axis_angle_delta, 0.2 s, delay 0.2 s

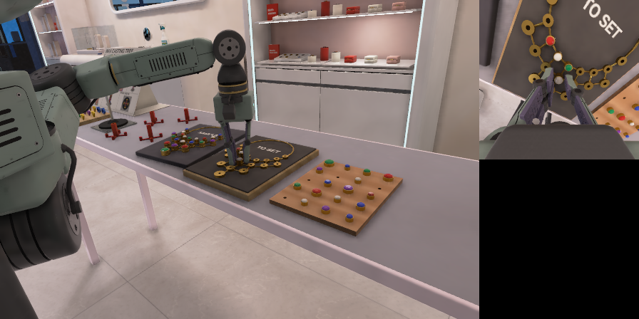R 674 -104 47, 0 0 -100, 21 -98 0, 20. Base. Camera 23 -373 346, 85 35 -40, 35 -93 -9

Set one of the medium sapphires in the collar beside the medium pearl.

position: -0.2 -1.1 1.7
base: 0.0 0.0 0.0
